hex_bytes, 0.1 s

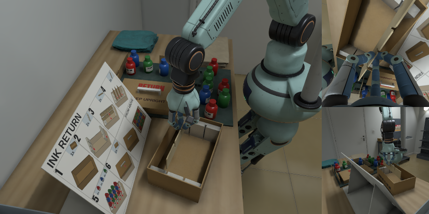R 60 578 519, 2 100 -1, -92 2 39, 0, tips 0 -10 146, 6 5 146, -5 5 146. Base. Camera 732, -1 69 72, 100 1 0

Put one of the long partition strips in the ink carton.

8048088398087D6810FFF800800800800800800800800800800800800
